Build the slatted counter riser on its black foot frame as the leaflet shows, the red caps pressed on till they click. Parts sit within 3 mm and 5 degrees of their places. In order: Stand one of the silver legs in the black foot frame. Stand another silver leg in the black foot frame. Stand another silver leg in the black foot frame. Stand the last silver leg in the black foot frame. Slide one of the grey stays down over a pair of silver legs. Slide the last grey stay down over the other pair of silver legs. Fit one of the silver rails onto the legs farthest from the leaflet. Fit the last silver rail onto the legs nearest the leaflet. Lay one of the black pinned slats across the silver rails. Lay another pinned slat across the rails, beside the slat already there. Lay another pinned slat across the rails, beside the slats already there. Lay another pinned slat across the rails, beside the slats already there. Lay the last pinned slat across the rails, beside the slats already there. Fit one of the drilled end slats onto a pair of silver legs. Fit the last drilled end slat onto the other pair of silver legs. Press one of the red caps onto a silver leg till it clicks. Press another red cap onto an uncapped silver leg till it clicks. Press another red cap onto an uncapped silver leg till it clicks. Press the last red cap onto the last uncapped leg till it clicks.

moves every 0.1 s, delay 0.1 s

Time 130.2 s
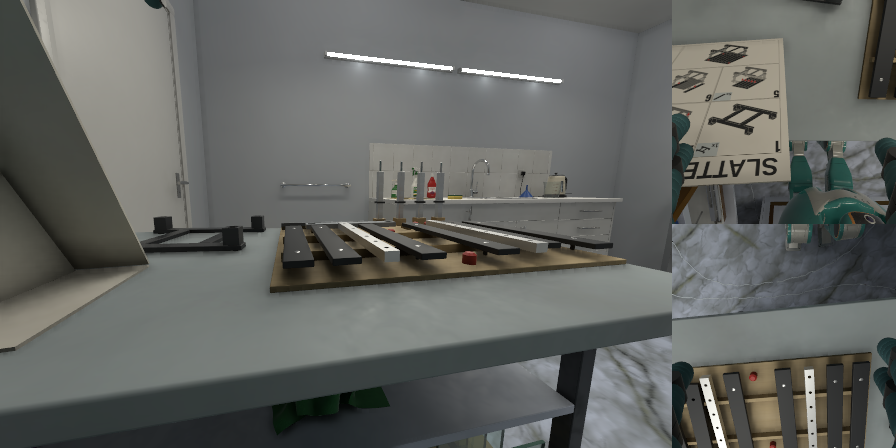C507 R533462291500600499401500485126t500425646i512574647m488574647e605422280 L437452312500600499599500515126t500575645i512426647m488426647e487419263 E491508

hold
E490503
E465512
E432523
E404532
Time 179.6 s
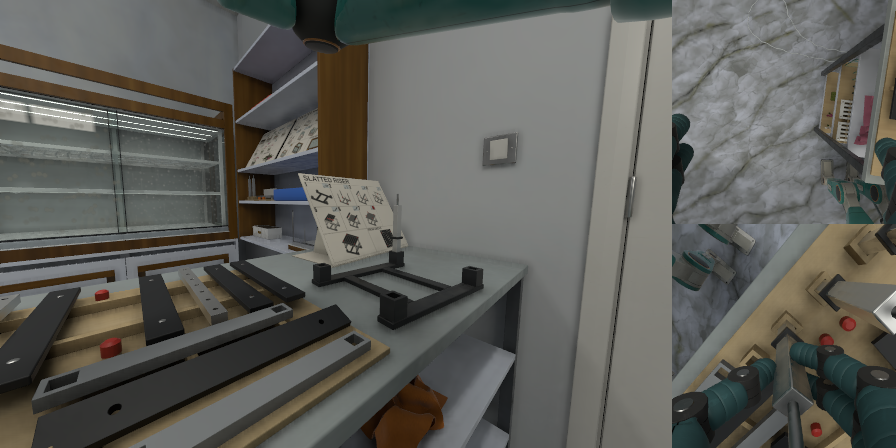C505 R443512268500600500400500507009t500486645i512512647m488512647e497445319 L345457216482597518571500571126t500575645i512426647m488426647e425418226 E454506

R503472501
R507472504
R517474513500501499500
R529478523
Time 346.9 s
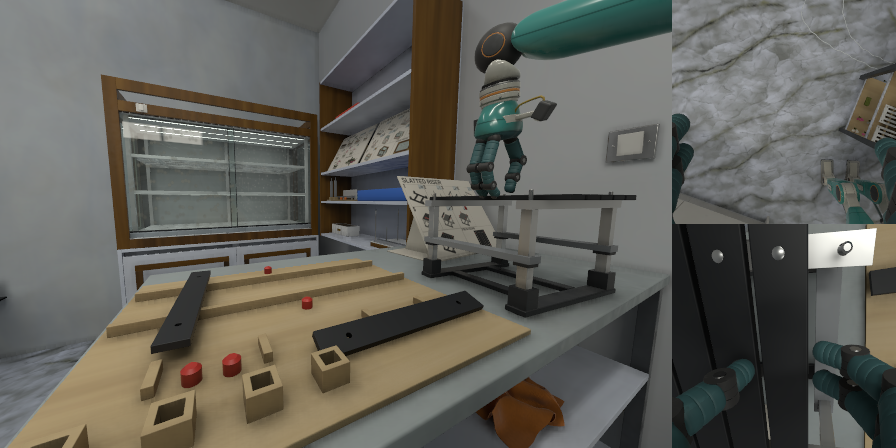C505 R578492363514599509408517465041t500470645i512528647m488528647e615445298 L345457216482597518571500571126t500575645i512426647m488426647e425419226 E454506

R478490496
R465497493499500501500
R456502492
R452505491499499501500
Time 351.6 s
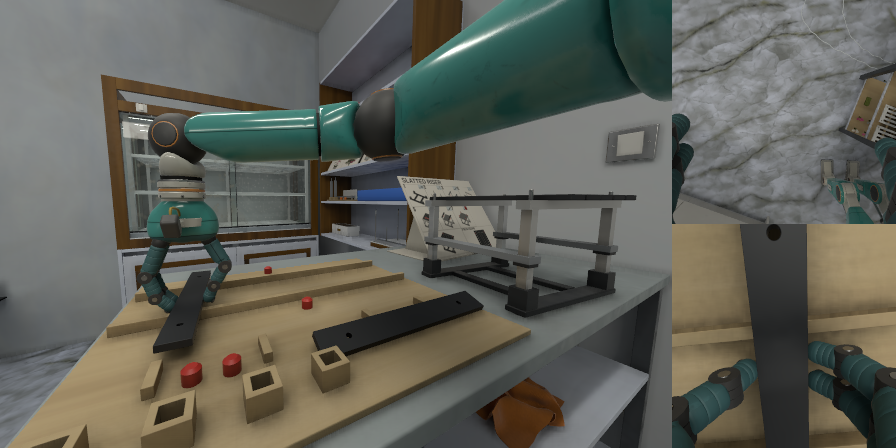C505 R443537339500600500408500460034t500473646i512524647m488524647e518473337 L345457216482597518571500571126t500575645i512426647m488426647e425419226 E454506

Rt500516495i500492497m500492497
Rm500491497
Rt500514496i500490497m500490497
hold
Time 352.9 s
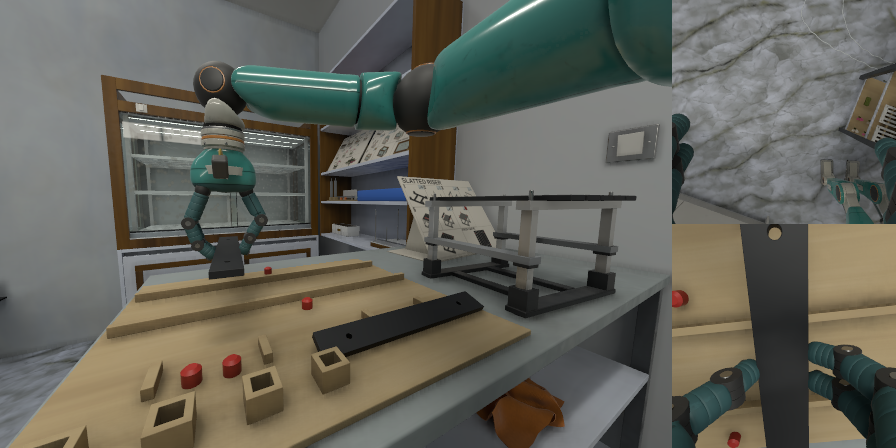C505 R459517343499600500408499460031t500475645i512523647m488523647e533463340 L345457216482597518571500570126t500575645i512426647m488426647e425419226 E454506

R545475511e544485501
R546477511500500500500e544485498
R547478512499500501500e546487495
R548479512e545488492
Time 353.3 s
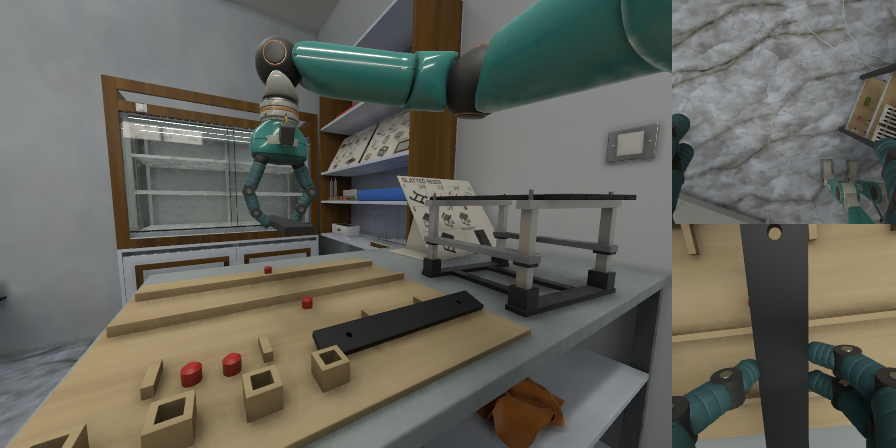C505 R479506347498600500408498461031t500475645i512523647m488523647e552457341 L345457216482597518571500571126t500575645i512426647m488426647e425418226 E454506

R548481512
R548482512500501500500
R548483512
R549484512499500500500
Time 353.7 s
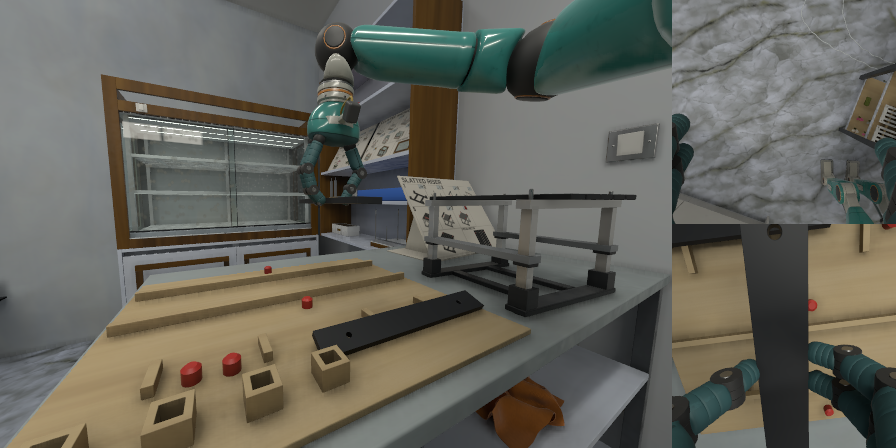C505 R501497353496600500408497462031t500475645i512523647m488523647e572452336 L345457216482597518571500570126t500575645i512426647m488426647e425418226 E454506

R549485512499500501500
R549485512
R550487512
R550488513499501500500
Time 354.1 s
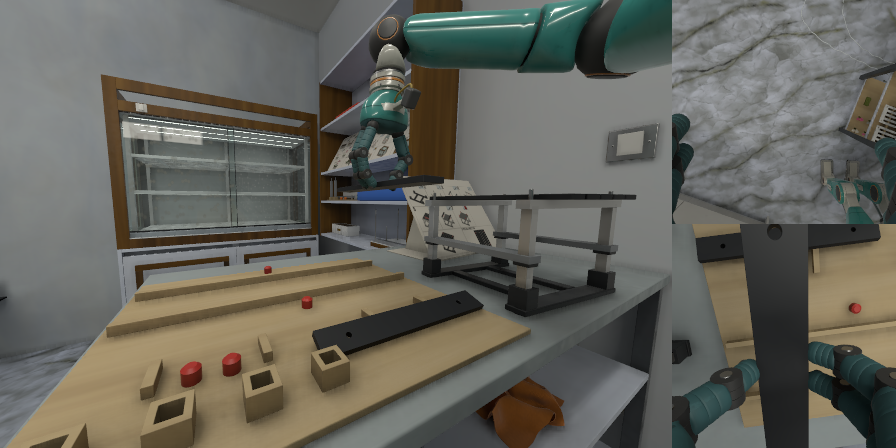C505 R523491358495600499408495462031t500475645i512523647m488523647e589448327 L345457216482597519571500570126t500575645i512426647m488426647e425418226 E454506

R550489513
R550490513500500501500
R550491512500500501500
R550492512
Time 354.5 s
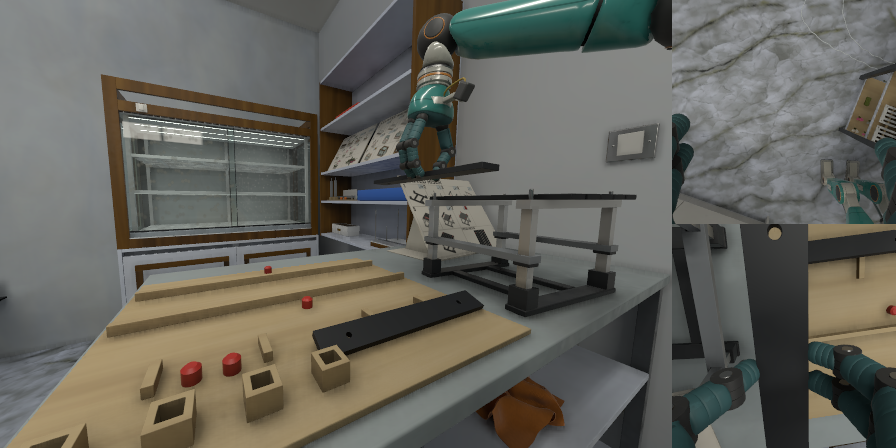C505 R545486364494600498408493462031t500475645i512523647m488523647e601446316 L345457216482597519571500570126t500575645i512426647m488426647e425418226 E454506

R550493513500501500500e514500485
R551493513
R551495513500500501500
R551497513
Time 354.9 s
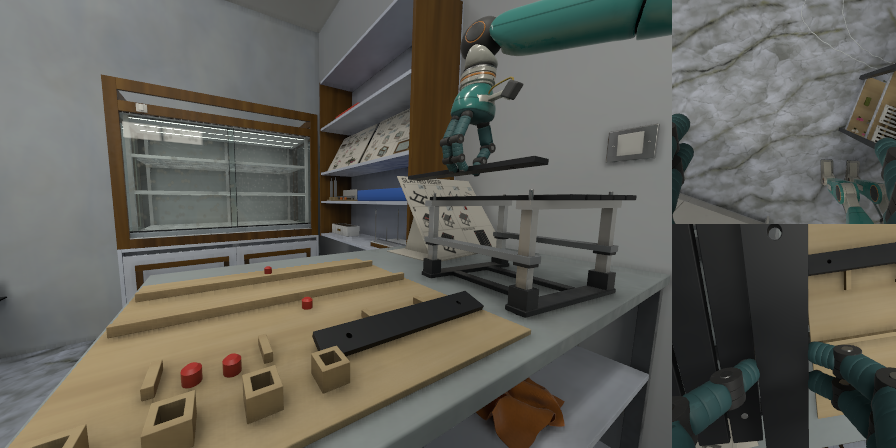C505 R568483369493600498407493463031t500475645i512523647m488523647e608445308 L345457216482597518571500570126t500575645i512426647m488426647e425418226 E454506

R551497513500501500500
R550498513500501500500
R550500513
R551502513500500500500
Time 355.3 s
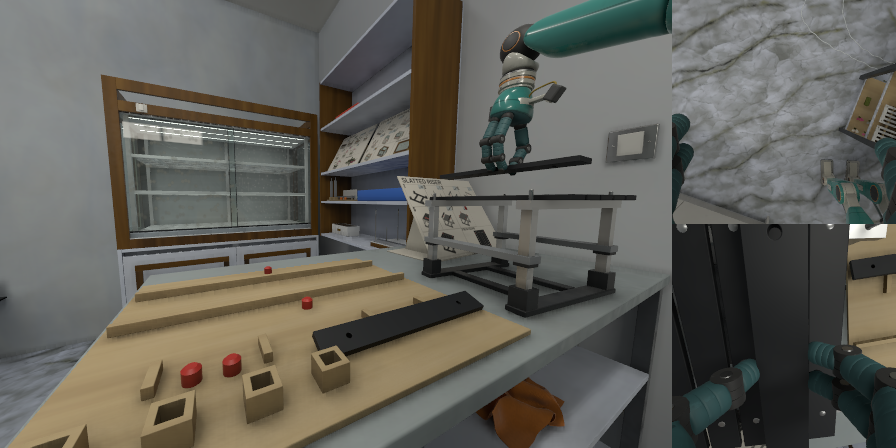C505 R590482375492600497407491464031t500475645i512523647m488523647e610444305 L345457216482597518571500571126t500575645i512426647m488426647e425419226 E454506

R551503514500500501500
R549505513
R544507512500501500500
R539509511
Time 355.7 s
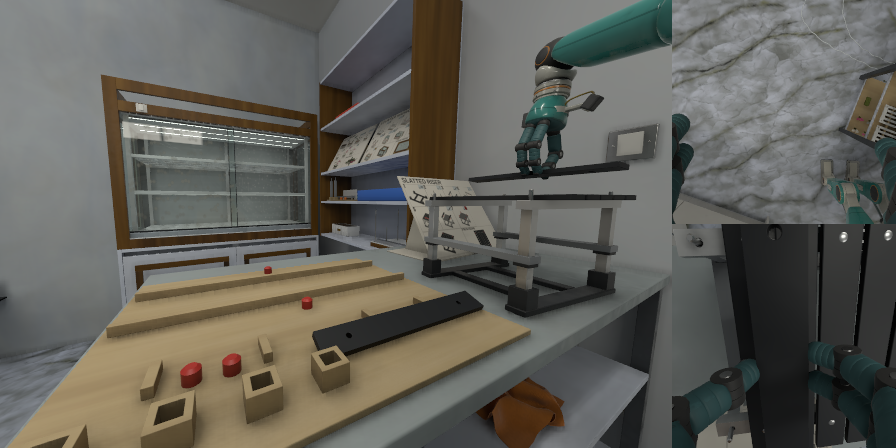C505 R613484380490599497407489464031t500475645i512523647m488523647e607445310 L345457216482597518571500571126t500575645i512426647m488426647e425419226 E454506

R529510509
R519510507
R511507504
R504503502500500500500
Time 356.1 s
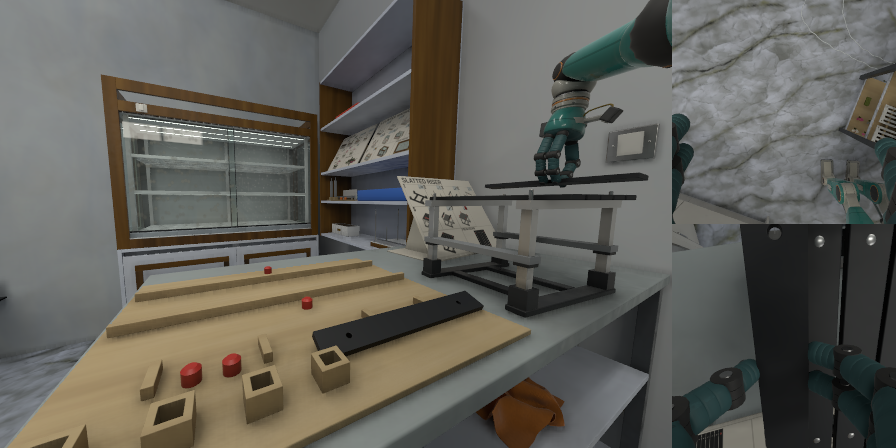C505 R625488383490599496407489465031t500475645i512523647m488523647e599448319 L345457216482597518571500571126t500575645i512426647m488426647e425418226 E454506

hold
hold
hold
R500501500
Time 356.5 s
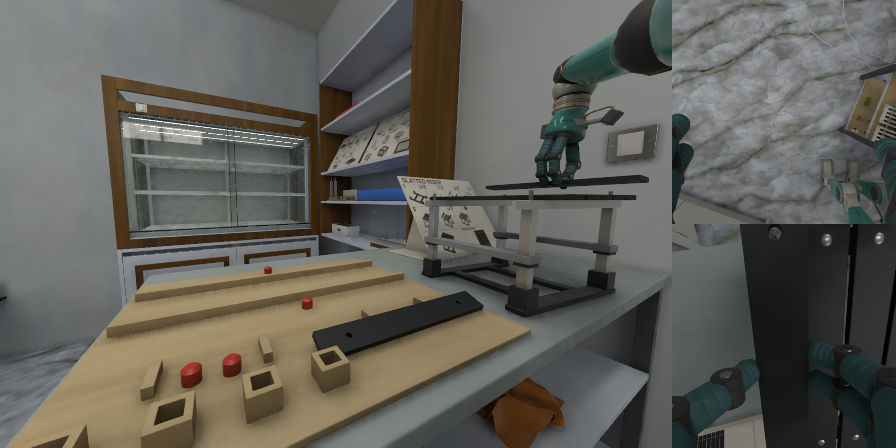C505 R625488383490599496407489465031t500475645i512523647m488523647e597449322 L345457216482597518571500571126t500575645i512426647m488426647e425419226 E454506

R500504499501500499500
R500505499
R500505499
R499505500501500501500
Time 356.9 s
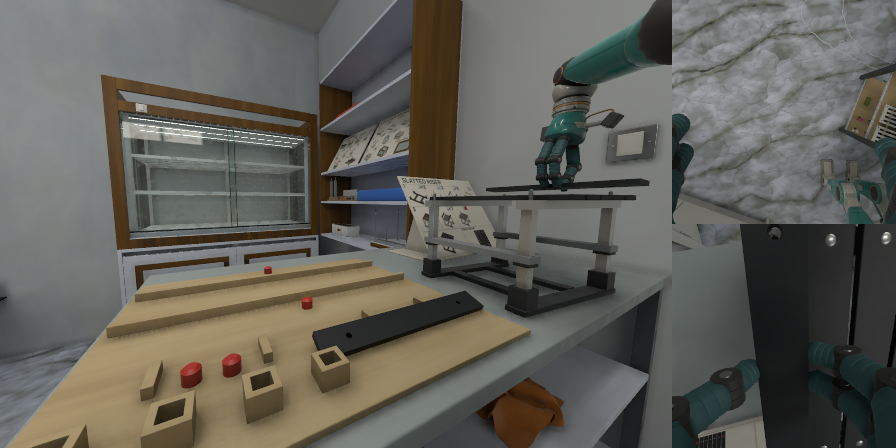C505 R625490383491600497407490465031t500475645i512523647m488523647e600449318 L345457216482597518571500571126t500575645i512426647m488426647e425419226 E454506

R500505500
R500505500
R500505500
R500505500
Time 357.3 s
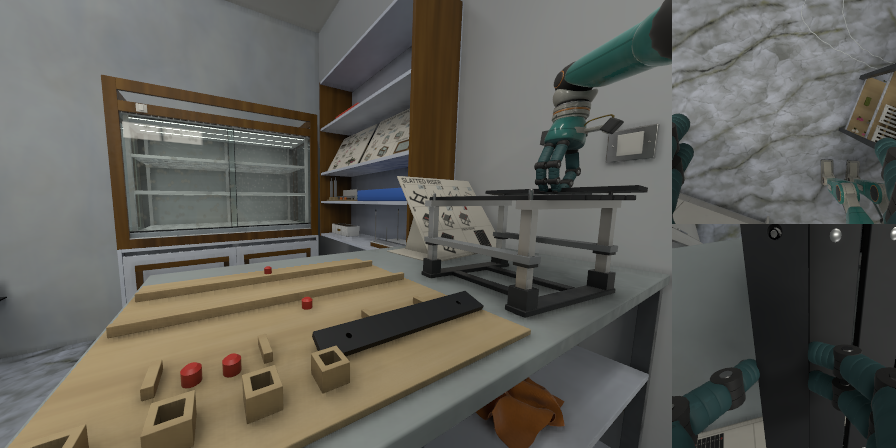C505 R625493383490599498407490465031t500475645i512523647m488523647e602448317 L345457216482597518571500571126t500575645i512426647m488426647e425419226 E454506

R500506500
R500506500
R500499500
hold
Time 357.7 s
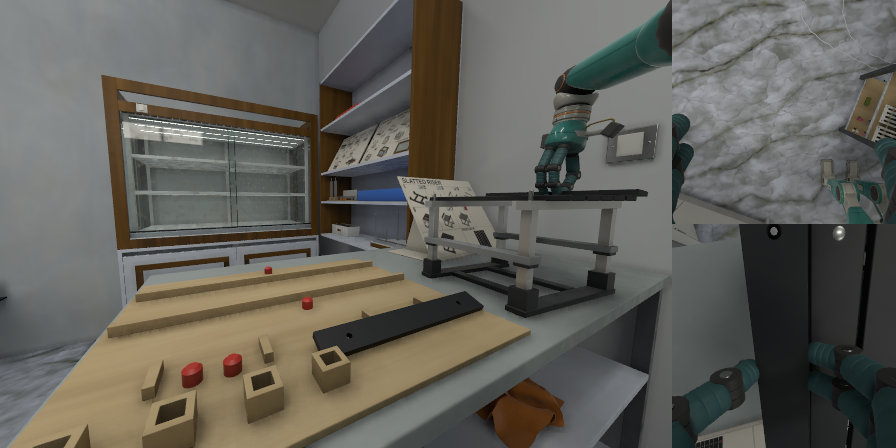C505 R625494383490599498407490465031t500475645i512523646m488523646e603448316 L345457216482597519571500571126t500575645i512426647m488426647e426419226 E454506

hold
R500500500
hold
hold
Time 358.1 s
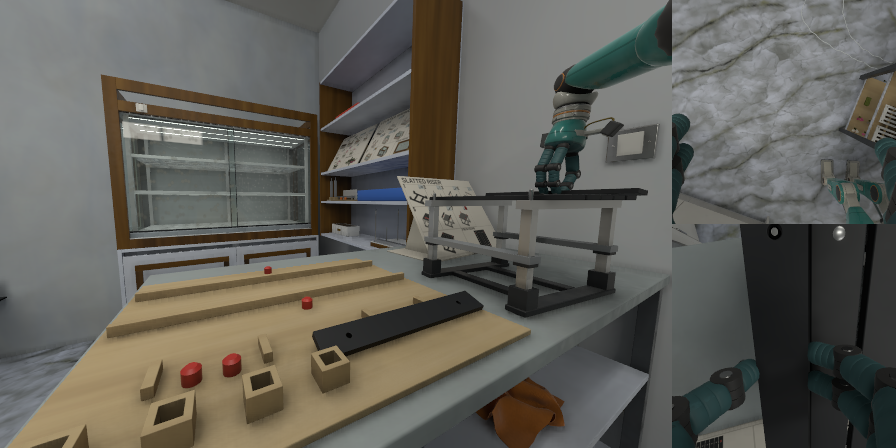C505 R625494383490599498407490465031t500475645i512523646m488523647e603448316 L345457216482597518571500571126t500575645i512426647m488426647e425419226 E454506

Rt500509497i500493498m500493498
Rt500503500i500498500m500498500
Rt500499500i500501500m500501500
Rt500498500i500503500m500502500
Rt500497500i500504500m500504500
hold
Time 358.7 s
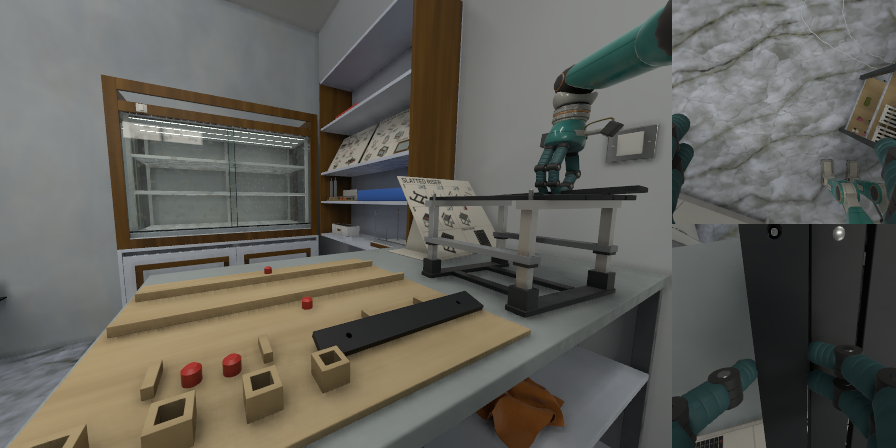C505 R625494383490599498407490465035t500473646i512524647m488524647e603448316 L345457216482597518571500571126t500575645i512426647m488426647e425419226 E454506

Rt500499500
Rt500499500i500502500m500503500
Ri500502500
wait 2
R500498500
